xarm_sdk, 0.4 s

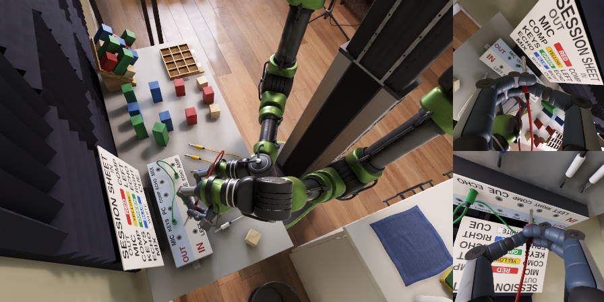R 546 -41 907, 68 -6 -73, -12 98 -18, 0, tips 0 -9 129, 12 1 127, -12 12 132. L 616 23 1088, 46 -24 -86, 36 -83 43, 0, tips 0 7 126, 12 2 128, -12 -14 132. Base. Camera 679 177 1747, -32 -32 -89, -80 60 7
right.set_servo_cartesian([546.0, -41.0, 907.3, -166.0, 40.9, -163.8])
right.set_gripper_position(0)
right.move_thumb(0.0, -9.1, 129.2)
right.move_index(11.5, 0.8, 126.9)
right.move_middle(-11.5, 12.2, 131.6)
left.set_servo_cartesian([615.6, 23.3, 1087.9, 153.6, -17.1, 31.9])
left.set_gripper_position(0)
left.move_thumb(0.0, 7.1, 126.5)
left.move_index(11.5, 2.1, 128.0)
left.move_middle(-11.5, -13.8, 132.0)
base.move(0.0, 0.0, 0.0)

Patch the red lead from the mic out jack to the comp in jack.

right.set_servo_cartesian([559.2, -49.1, 914.6, -169.4, 38.4, -172.5])
right.move_thumb(0.0, -0.6, 124.4)
right.move_index(11.5, 0.4, 126.4)
right.move_middle(-11.5, -2.4, 122.7)
left.set_servo_cartesian([628.3, 29.0, 1055.7, 153.2, 2.0, 36.4])
left.move_thumb(0.0, -0.3, 121.9)
left.move_index(11.5, 5.9, 125.8)
left.move_middle(-11.5, -2.7, 126.6)
base.move(0.0, 0.1, 0.0)
